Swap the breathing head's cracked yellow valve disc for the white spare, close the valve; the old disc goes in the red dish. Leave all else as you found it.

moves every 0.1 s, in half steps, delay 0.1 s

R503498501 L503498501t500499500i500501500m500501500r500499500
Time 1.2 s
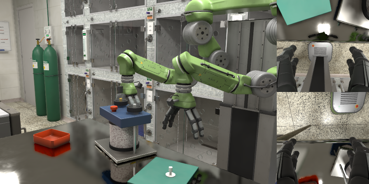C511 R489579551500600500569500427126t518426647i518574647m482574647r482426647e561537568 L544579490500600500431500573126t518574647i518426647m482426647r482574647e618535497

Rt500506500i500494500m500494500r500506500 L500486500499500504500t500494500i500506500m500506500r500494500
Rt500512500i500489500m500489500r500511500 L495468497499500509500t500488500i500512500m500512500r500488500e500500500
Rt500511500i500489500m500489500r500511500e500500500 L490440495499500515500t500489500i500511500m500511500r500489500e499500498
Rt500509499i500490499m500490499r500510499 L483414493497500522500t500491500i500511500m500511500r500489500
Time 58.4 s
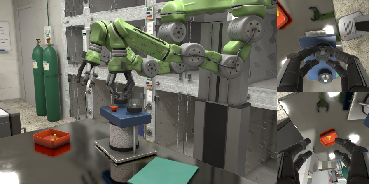C511 R440541543470594483549500413059t518462647i518537647m482538647r482463647e514528584 L484547509501600500590499543017t518516645i518483645m482484645r482515645e556508521

L505498503501474502500e500500500
L503500503500472500500
L503500501500472500500
L500500500500472500500
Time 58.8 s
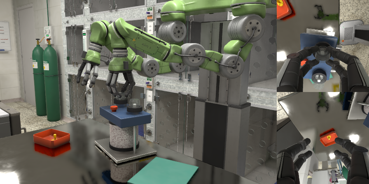C511 R440541543470594483549500413059t518462647i518537647m482538647r482463647e514527584 L484547509500600500580500560017t518516645i518483645m482484645r482515645e557508521

L501498497500472500500
L502498499500474500500
L504500499500478500500
L504502499
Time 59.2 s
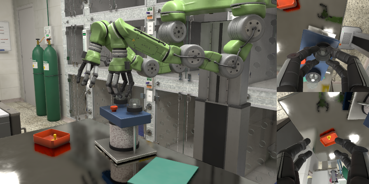C511 R440541543470594483549500413059t518462647i518537647m482538647r482463647e514528584 L483547509500600500567500574016t518516645i518483645m482484645r482515645e556510521

L504504499
L504504501
hold
hold
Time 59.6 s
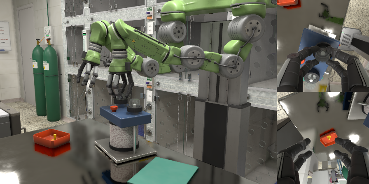C511 R440541543470594483549500413059t518462647i518537647m482538647r482463647e514528584 L484548509500600500565499576016t518516645i518483645m482484645r482515645e556511521

hold
hold
hold
R506498498 L506498498
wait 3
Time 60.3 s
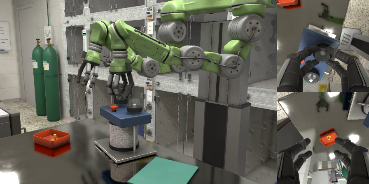C511 R441541543470594483549500413059t518462647i518537647m482538647r482463647e514528584 L484548509500600500565500576017t518516645i518483645m482484645r482515645e556511521

L504498499500498500500t500496499i500507498m500505499r500494498
Lt500499500i500501500m500501500r500499500
Lt500501500i500499500m500499500r500501500
Lt500501500i500499500m500498500r500501500
Lt500502500i500498500m500498500r500502500
Lt500503500i500497500m500497500r500503500
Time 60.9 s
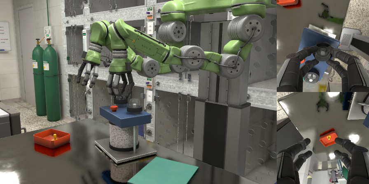C511 R441541543470594483549500413059t518462647i518537647m482538647r482463647e514528584 L484548509500600500564499577020t519517646i518482646m482482645r482517646e556511521

Lt499510500i500490500m500490500r500511500
L504500501t499518500i500485500m500484500r500519500
L503508501t500516501i500486501m500486501
L503516501t500508501m500491501r500510501
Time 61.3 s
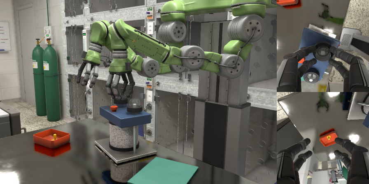C511 R441541543470594483549500413059t518462647i518537647m482538647r482463647e514528584 L484548509500600500564499577039t518528646i518473646m482473646r482527646e556511521

L503520501r500503501
L504520501t500497500i500503500m500503500r500497500
L504514499t500492500i500505500m500505500r500491500
Lt500495500i500505500r500490500
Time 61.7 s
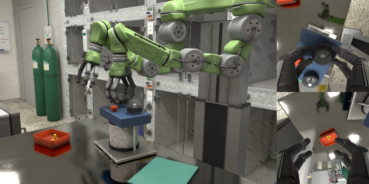C511 R441541543470594483549500413059t518462647i518537647m482538647r482463647e514528584 L484552509500600500564499577054t518535647i518465647m482466646r482536647e556514521

L504500499t500495500i500505500m500505500r500495500
L504500499t500501500i500505500m500505500r500501500
Lt500499500i500501500m500501500r500499500
Lt500494499i500506499m500505499r500492499
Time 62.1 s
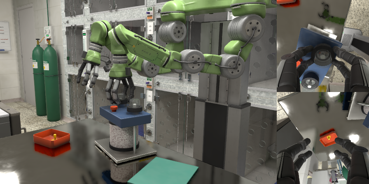C511 R441541543470594483549500413059t518462647i518537647m482538647r482463647e514528584 L484553509500600500564500577046t518532647i518469647m482470647r482530647e556515521

Lt500489498i500511497m500510498r500485497
L504500501t500487497i500516496m500514496r500482495
L504500499501506502500m500514496
L502500499501542502500i500516496
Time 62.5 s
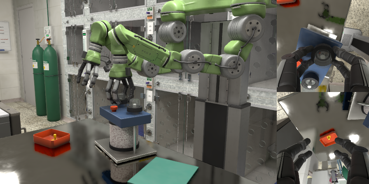C511 R441541543470594483549500413059t518462647i518537647m482538647r482463647e514528584 L484553509500600500564499577044t518530647i518470647m482472646r482528647e556515521

L502500499500582500500r500485496
L502500499500606500500
L502500499500612500500
L504500501500614500500
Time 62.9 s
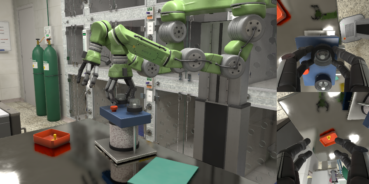C511 R441541543470594483549500413059t518462647i518537647m482538647r482463647e514528584 L484554509500600501593499537043t518530647i518471647m482472646r482528646e557513521

L504500501500616500500
L504500501501616502500
L504498501501616502500
L504498501500616500500e498496501
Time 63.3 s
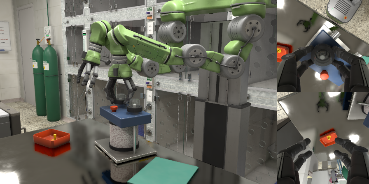C511 R440541543470594483549500413059t518462647i518537647m482538647r482463647e514528584 L483554509500600500590500457043t518529647i518470647m482472646r482528646e558509521

L504498501500616500500e496504499
L506498500500614500500
L506498500500614500500e499496498
L506498500500616500500e497502499
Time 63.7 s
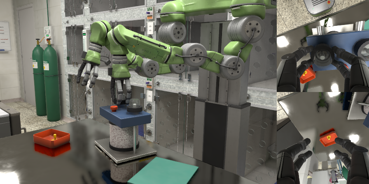C511 R440541543470594483549500413059t518462647i518537647m482538647r482463647e514528584 L483554509500600500529500404043t518529646i518470647m482471646r482527646e558508521

L506498500500616500500e497504499
L506498498500616500500e497500499
L508498497500616500500e497500499
L508498497500616500500e499502498
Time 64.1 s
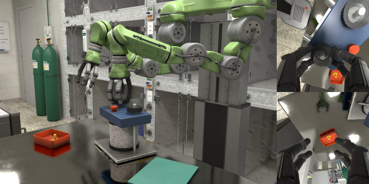C511 R440541543470594483549500413059t518462647i518537647m482538647r482463647e514528584 L483554509500600500448500414043t518529647i518470647m482471646r482527646e558508521

L508498497500614500500e497502499
L507498496500614500500e497500499
L507498496501616502500e497498497
L505498496501616502500e497500497
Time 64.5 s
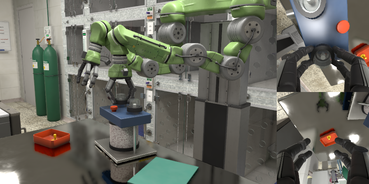C511 R440541543470594483549500413059t518462647i518537647m482538647r482463647e514528584 L483554509500600500402500481043t518529647i518470647m482472646r482528646e558508521

L505498496500616500500e495502497
L505498496500616500500e495500497
L505498496500614500500e497498497
L505498496500610500500e497498499
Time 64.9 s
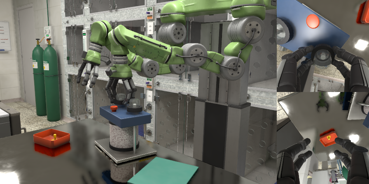C511 R441541543470594483549500413059t518462647i518537647m482538647r482463647e514528583 L484554509500600500420500560043t518530647i518471647m482472646r482528646e558509521

L503496497500600500500t500492498i500512497m500510498r500488497
L503496497500566500500t500497499i500504499m500504499r500496499
L503496497501528502500t500501500i500499500m500499500r500501500
Lt500501500r500501500
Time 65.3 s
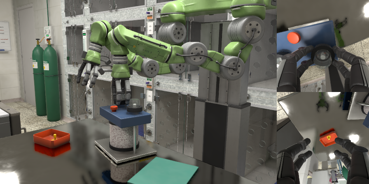C511 R441541543470594483549500413059t518462647i518537647m482538647r482463647e514528584 L484554509500600500475500597044t519530647i518470647m482472646r482529647e559507521

Lt500501500i500498500m500498500r500501500
Lt500502500i500497500m500497500r500501500
Lt500503500i500496500m500495500r500503500
L504498499500496500500t500503500r500503500
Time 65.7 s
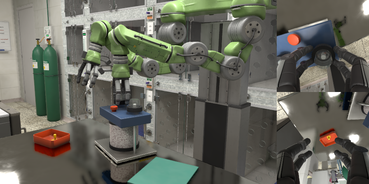C511 R441541543470594483549500413059t518462647i518537647m482538647r482463647e514528584 L484554509500600500477499597050t519533647i518468647m482469646r482531647e559507521

L504500499500466500500t500501500r500503500
L503500501500426500500
L503500501500398500500
L504498501500388500500
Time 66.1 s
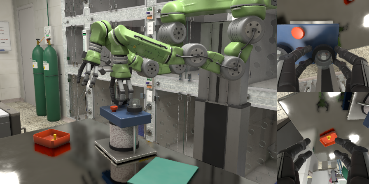C511 R441541543470594483549500413059t518462647i518537647m482538647r482463647e514528584 L484554509500600500446499584054t519535647i518465647m482466646r482534647e558509521

L504498501499384498500m500499500
L504498501499384498500e495508497
L502498499500386500500e497500499
L504500499500384500500
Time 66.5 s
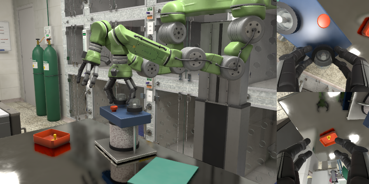C511 R441541543470594483549500413059t518462647i518537647m482538647r482463647e514528584 L484554509500600500401500516054t519535647i518465647m482466646r482535647e557512521

L504500499500384500500e494504500
L503498501500384500500e496498499
L503496501500384500500e496494501
L504498501500386500500e496498499
